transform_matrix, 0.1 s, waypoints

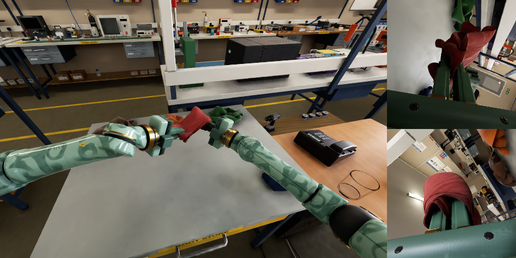R 651 -57 956, 71 71 3, -25 28 -93, 4. L 560 24 980, 63 -62 -46, 32 -33 89, 7. Base. Head -3 40. Camera 179 -4 1316, 76 -4 -64, -5 -100 0
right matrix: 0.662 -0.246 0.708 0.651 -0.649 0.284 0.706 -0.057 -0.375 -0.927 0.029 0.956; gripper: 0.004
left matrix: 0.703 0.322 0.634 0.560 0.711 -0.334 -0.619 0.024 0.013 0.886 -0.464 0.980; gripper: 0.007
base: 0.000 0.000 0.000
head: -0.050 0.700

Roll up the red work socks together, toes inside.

right matrix: 0.625 -0.329 0.708 0.651 -0.606 0.369 0.705 -0.059 -0.493 -0.869 0.031 0.956; gripper: 0.000
left matrix: 0.708 0.320 0.630 0.563 0.706 -0.337 -0.622 0.024 0.013 0.885 -0.465 0.976; gripper: 0.005
